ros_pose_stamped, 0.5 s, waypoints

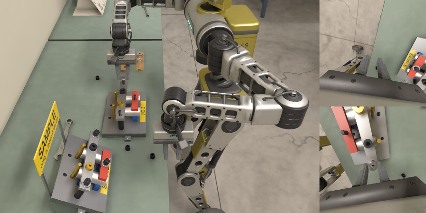R 373 -40 128, 0 0 -100, 100 -10 0, 27. L 240 450 173, 0 0 -100, 100 -10 0, 26. Base. Camera 355 1099 924, -9 -76 -65, -99 12 0
right_pose: {position: {x: 0.3726, y: -0.0395, z: 0.1281}, orientation: {x: 0.741, y: 0.671, z: 0.000, w: 0.002}}
right_gripper: {position: 0.0269}
left_pose: {position: {x: 0.2397, y: 0.4501, z: 0.1726}, orientation: {x: 0.741, y: 0.671, z: 0.001, w: 0.001}}
left_gripper: {position: 0.0257}
base: {forward: 0.0000, left: 0.0000, turn_left: 0.000}

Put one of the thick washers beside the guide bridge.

right_pose: {position: {x: 0.3735, y: -0.0396, z: 0.1146}, orientation: {x: 0.741, y: 0.671, z: 0.000, w: 0.002}}
right_gripper: {position: 0.0002}
left_pose: {position: {x: 0.2396, y: 0.4501, z: 0.1726}, orientation: {x: 0.741, y: 0.671, z: 0.001, w: 0.001}}
base: {forward: -0.0001, left: 0.0000, turn_left: 0.000}
